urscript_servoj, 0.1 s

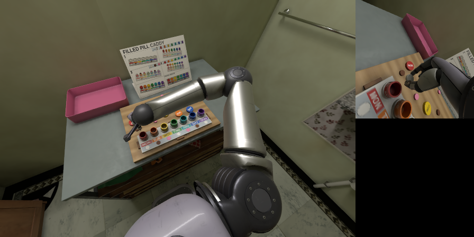R joints 108 38 68 123 57 60 -102, 460 10 110, 2 1 -100, 94 34 2, 9, tips 13 23 105, 13 53 106, 5 37 60, -8 34 53. Torso joints 769. Base. Head -26 55. Camera 115 -33 591, 51 -25 -82, -44 -90 0
servoj([1.8799, 0.6619, 1.1896, 2.1451, 0.9943, 1.0410, -1.7809])
rq_move(226)
set_thumb([0.013, 0.023, 0.105])
set_index([0.013, 0.053, 0.106])
set_middle([0.005, 0.037, 0.060])
set_ring([-0.008, 0.034, 0.053])
set_torso([0.769])
set_base([0.000, 0.000, 0.0000])
set_head([-0.4555, 0.9601])

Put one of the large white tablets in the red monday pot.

servoj([1.8667, 0.6747, 1.1707, 2.2532, 0.9199, 1.1200, -1.6463])
rq_move(255)
set_thumb([0.013, 0.025, 0.104])
set_index([0.013, 0.051, 0.105])
set_ring([-0.008, 0.034, 0.054])
